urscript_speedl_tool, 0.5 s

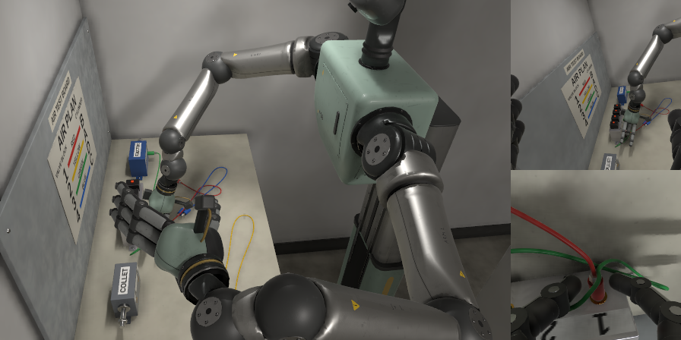R -279 1006 937, -33 93 -14, 14 -10 -99, 24, tips 0 -22 145, 23 102 129, 0 20 147, -23 102 129. L -110 455 469, -42 10 90, 87 34 36, 126, tips 0 76 145, 23 -74 147, 0 -74 147, -23 -74 147. Base. Camera 1939, 3 63 78, 100 -5 0

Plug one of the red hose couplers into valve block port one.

speedl(in_tool([0.015, -0.007, 0.005, 0.00, 0.00, 0.00]), a=5) # right
rq_move(209) # right
set_thumb([0.000, 0.002, 0.000]) # right
set_index([0.000, 0.000, 0.000]) # right
set_middle([0.000, 0.000, 0.000]) # right
set_ring([0.000, 0.000, 0.000]) # right
speedl(in_tool([0.000, 0.000, 0.000, 0.00, 0.00, 0.00]), a=5) # left
rq_move(0) # left
set_thumb([0.000, 0.000, 0.000]) # left
set_index([0.000, 0.000, 0.000]) # left
set_middle([0.000, 0.000, 0.000]) # left
set_ring([0.000, 0.000, 0.000]) # left
set_base([-0.001, 0.000, 0.000])
